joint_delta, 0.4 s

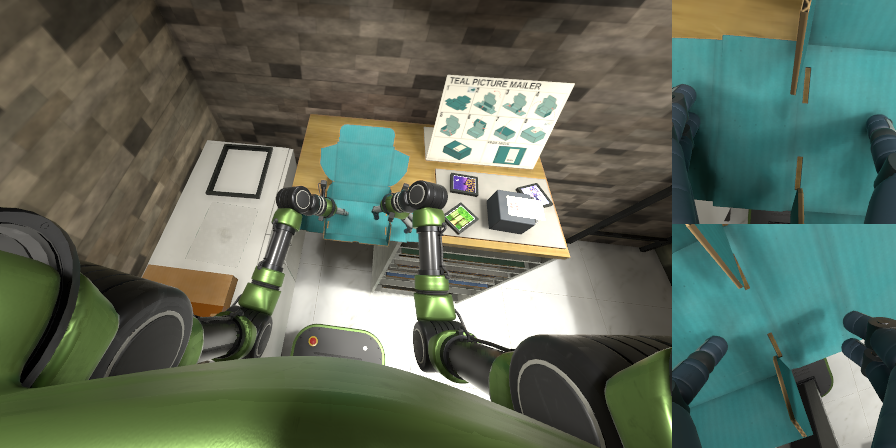R joints -7 4 104 30 -87 115, 519 -128 45, 9 -10 -99, -29 -95 7, 90, tips 0 -54 145, 12 53 147, -12 54 146. L joints -8 0 101 36 -75 87, 548 106 19, 42 3 -91, 0 -100 -4, 126, tips 0 75 145, 12 -74 147, -12 -75 146. Torso joints 729. Base. Camera 93 9 815, 46 6 -89, 13 -99 0

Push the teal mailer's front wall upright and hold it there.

R429436576382569740501t500500500i500500500m500500500 L491502481481504499500t500499501i500500500m500503501 T499 B500500500
